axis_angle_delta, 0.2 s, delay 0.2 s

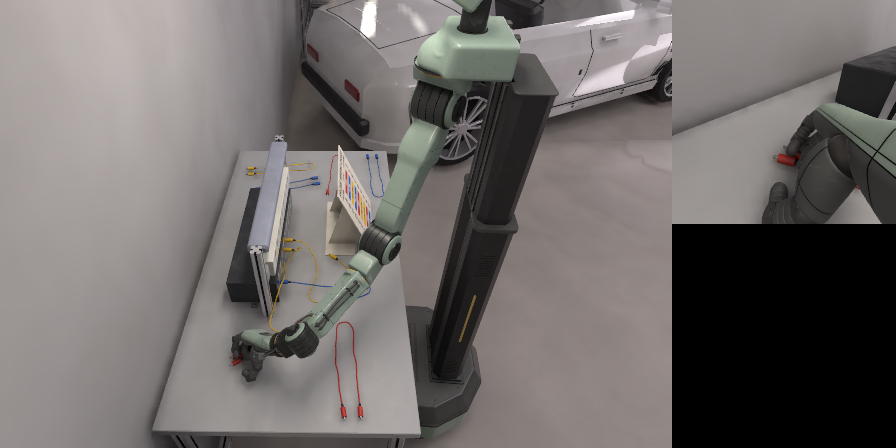R 586 439 830, 46 35 -82, 61 -79 0, 26, tips 22 25 129, 23 87 129, 8 52 90, -13 48 79. Base. Camera 241 1040 1977, 7 -73 -68, -100 -9 -1

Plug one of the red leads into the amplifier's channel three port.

position: -0.1 -0.1 -0.5; rotation: 0.12 0.92 0.37 0.5; gripper: 4.5; thumb: -0.3 -0.9 1.2; index: -0.5 2.2 1.7; middle: -0.1 0.0 0.0; ring: 0.0 0.0 0.0
base: 0.0 0.0 0.0
